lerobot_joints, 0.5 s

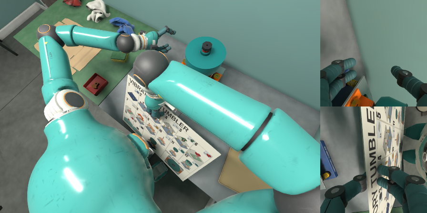R joints 149 42 -85 113 -53 80 92, 314 34 253, 0 -1 -100, -100 -9 0, 5, tips 0 -9 146, 12 14 147, -12 13 147. L joints 55 94 -36 127 -148 43 71, 587 300 168, 87 -15 -47, 46 -7 88, 59, tips 0 39 145, 12 -38 147, -12 -37 147. Torso joints 409. Base. Camera 239 -116 728, 14 31 -94, 75 -65 -10
{"right_j1.pos": 148.9, "right_j2.pos": 42.5, "right_j3.pos": -85.4, "right_j4.pos": 112.7, "right_j5.pos": -53.2, "right_j6.pos": 79.5, "right_j7.pos": 91.8, "right_grip.pos": 4, "right_thumb_x.pos": 0.0, "right_thumb_y.pos": -9.2, "right_thumb_z.pos": 145.7, "right_index_x.pos": 11.5, "right_index_y.pos": 14.0, "right_index_z.pos": 146.7, "right_middle_x.pos": -11.5, "right_middle_y.pos": 12.6, "right_middle_z.pos": 147.1, "left_j1.pos": 55.0, "left_j2.pos": 93.9, "left_j3.pos": -36.3, "left_j4.pos": 127.3, "left_j5.pos": -148.0, "left_j6.pos": 43.3, "left_j7.pos": 71.3, "left_grip.pos": 47, "left_thumb_x.pos": 0.0, "left_thumb_y.pos": 38.7, "left_thumb_z.pos": 145.5, "left_index_x.pos": 11.5, "left_index_y.pos": -37.8, "left_index_z.pos": 146.6, "left_middle_x.pos": -11.5, "left_middle_y.pos": -37.4, "left_middle_z.pos": 146.7, "t1.pos": 409.2, "forward.pos": 0.0, "left.pos": 0.0, "turn_left.pos": 0.0}

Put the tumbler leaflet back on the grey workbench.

{"right_j1.pos": 150.9, "right_j2.pos": 43.0, "right_j3.pos": -83.6, "right_j4.pos": 114.9, "right_j5.pos": -51.0, "right_j6.pos": 79.8, "right_j7.pos": 94.3, "right_grip.pos": 0, "right_thumb_x.pos": 0.0, "right_thumb_y.pos": 5.1, "right_thumb_z.pos": 138.3, "right_index_x.pos": 11.5, "right_index_y.pos": 2.3, "right_index_z.pos": 142.4, "right_middle_x.pos": -11.5, "right_middle_y.pos": 0.3, "right_middle_z.pos": 142.1, "left_j1.pos": 55.0, "left_j2.pos": 93.9, "left_j3.pos": -36.3, "left_j4.pos": 127.3, "left_j5.pos": -148.0, "left_j6.pos": 43.3, "left_j7.pos": 71.3, "left_grip.pos": 47, "left_thumb_x.pos": 0.0, "left_thumb_y.pos": 38.9, "left_thumb_z.pos": 145.5, "left_index_x.pos": 11.5, "left_index_y.pos": -38.5, "left_index_z.pos": 146.5, "left_middle_x.pos": -11.5, "left_middle_y.pos": -37.7, "left_middle_z.pos": 146.8, "t1.pos": 409.3, "forward.pos": 0.1, "left.pos": 0.0, "turn_left.pos": 0.0}
